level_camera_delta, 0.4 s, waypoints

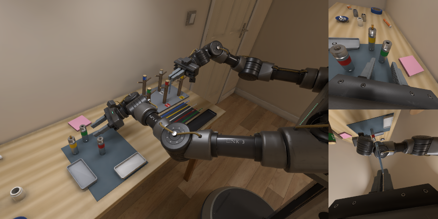R 77 365 674, -66 20 -73, 74 0 -67, 5. L -233 580 538, -77 50 -39, -45 0 89, 44. Camera 636, 7 63 78, 99 -12 0

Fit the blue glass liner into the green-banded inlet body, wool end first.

R500500500500500500499 L468522484500500500494
